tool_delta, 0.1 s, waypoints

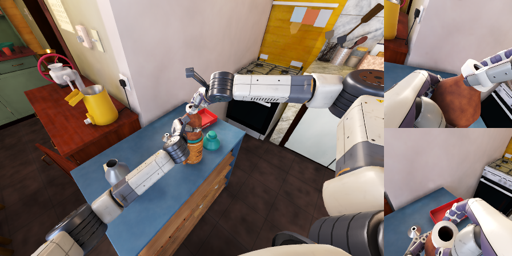R 2 372 528, -48 87 11, 23 0 97, 43, tips 14 17 124, 25 75 125, 6 76 125, -10 43 56, -22 42 51. L -2 462 524, 62 42 66, 73 0 -68, 82, tips 15 0 125, 21 -99 126, 4 -95 125, -12 -95 122, -28 -95 107. Base. Head -21 43. Camera 1470, 0 68 73, 100 0 0

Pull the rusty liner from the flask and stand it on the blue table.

R507499487500500500485t506540486i498481495m500480493r500500500l501499501 L499500500500498499485t502459496i499518502m500513500r500507501l500502501 B500500500 E504500
